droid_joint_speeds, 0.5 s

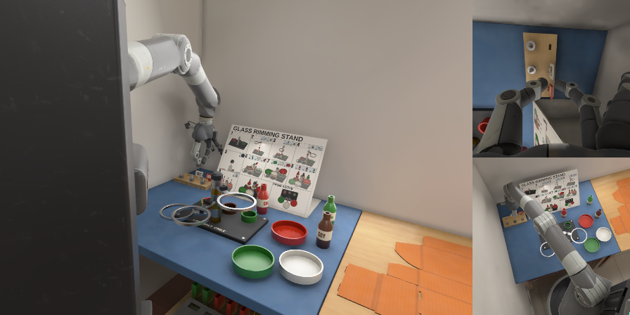R joints 28 72 1 46 -12 67 -3, 758 -322 103, 13 7 -99, 69 -72 4, 12, tips 0 -19 176, 30 125 157, 0 17 178, -30 124 157. Torso joints 884. Base. Camera -484 -129 499, 92 -26 -29, -26 -96 5

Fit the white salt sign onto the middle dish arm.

[0.00, 0.05, 0.00, -0.02, 0.01, -0.03, 0.01, 0.92, 0.000, 0.000, 0.000, 0.000, 0.000, 0.000, 0.000, 0.000, 0.000, 0.000, 0.000, 0.000, 0.000, 0.000, 0.000, 0.000]
